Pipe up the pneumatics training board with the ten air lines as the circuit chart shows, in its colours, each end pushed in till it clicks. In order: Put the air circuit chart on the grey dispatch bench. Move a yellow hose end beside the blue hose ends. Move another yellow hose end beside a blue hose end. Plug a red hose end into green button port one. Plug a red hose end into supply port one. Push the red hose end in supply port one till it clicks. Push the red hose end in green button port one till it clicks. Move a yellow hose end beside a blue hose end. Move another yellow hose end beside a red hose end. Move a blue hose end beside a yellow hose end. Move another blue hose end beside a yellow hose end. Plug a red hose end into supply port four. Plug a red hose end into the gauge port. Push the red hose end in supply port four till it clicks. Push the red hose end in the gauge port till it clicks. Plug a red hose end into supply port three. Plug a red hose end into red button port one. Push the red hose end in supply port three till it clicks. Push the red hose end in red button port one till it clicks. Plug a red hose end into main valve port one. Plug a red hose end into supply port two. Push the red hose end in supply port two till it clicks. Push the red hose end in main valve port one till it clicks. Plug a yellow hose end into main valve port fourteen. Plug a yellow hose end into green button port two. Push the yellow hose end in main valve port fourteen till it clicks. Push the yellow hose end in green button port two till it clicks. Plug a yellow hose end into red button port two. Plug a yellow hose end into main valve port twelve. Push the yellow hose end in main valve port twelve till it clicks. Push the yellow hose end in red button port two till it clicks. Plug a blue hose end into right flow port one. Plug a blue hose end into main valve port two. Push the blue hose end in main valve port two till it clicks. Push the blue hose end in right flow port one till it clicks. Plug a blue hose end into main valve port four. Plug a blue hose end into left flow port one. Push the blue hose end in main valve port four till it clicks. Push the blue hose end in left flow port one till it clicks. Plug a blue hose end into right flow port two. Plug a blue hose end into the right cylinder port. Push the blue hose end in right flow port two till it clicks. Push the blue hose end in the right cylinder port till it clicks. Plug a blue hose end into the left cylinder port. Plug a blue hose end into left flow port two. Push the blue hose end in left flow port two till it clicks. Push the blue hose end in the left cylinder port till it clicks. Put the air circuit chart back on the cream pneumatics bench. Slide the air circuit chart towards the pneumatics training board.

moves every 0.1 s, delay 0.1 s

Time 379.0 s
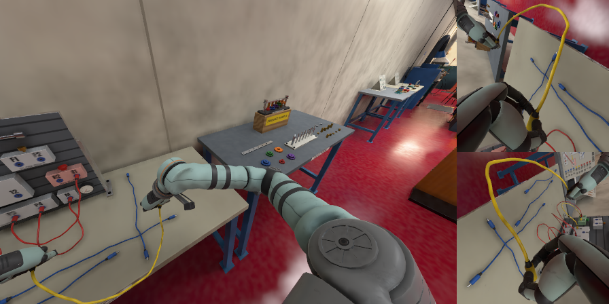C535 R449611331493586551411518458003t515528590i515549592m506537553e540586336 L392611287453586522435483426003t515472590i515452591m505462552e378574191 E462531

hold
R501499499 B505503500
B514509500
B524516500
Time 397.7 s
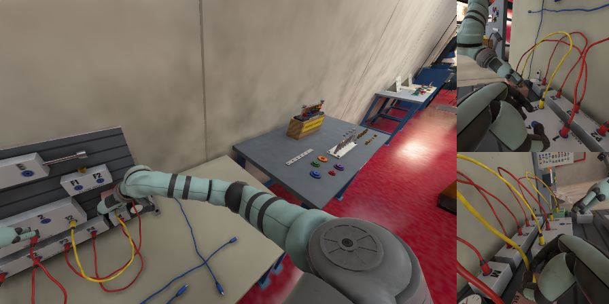C535 R409619331463582544420497440001t516527591i516545591m506537557e514593326 L377602296455581538421483441013t515478591i514443592m506463562e377572196 E462531

hold
Rm500500498
hold
R500501504
R501501505m500501498
R500501507
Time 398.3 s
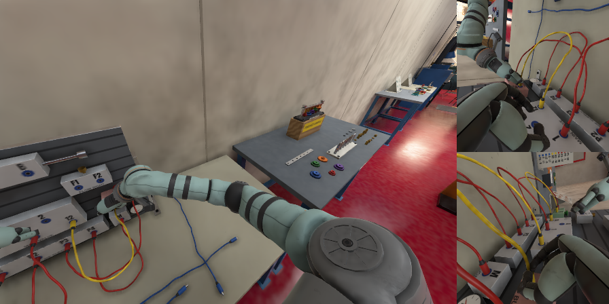C535 R409619331463582544420497440001t517527590i516545591m506537554e514592326 L377602296455581538421483441013t515478591i514443592m506463562e377572196 E462531

R498500508
R497500510
R496500511
hold
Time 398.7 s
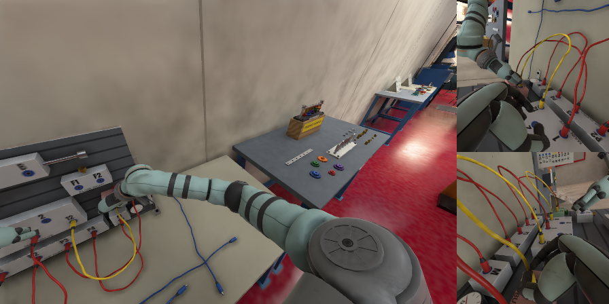C535 R408619333463582544420496440002t517527591i516545589m506538553e513592326 L377602296455581538421483441013t515478591i514443592m506463562e377572197 E462531

hold
L501499502
hold
hold
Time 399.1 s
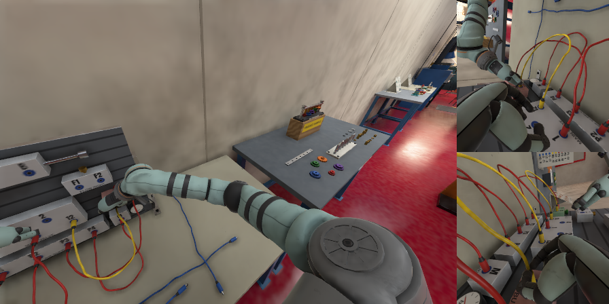C534 R408619333463582544420497440002t518527590i516544589m506538553e513592327 L377602296455581538421483441013t515478591i514443592m506463562e377572197 E462531

R500500506t497506497i500498500m500499502
R500499505t497500499i499506502m500498506
R500499502t497497500i499511502m500499506
R501498500t496496501i498512503m500499505
Rt496494501i498511503m499500505
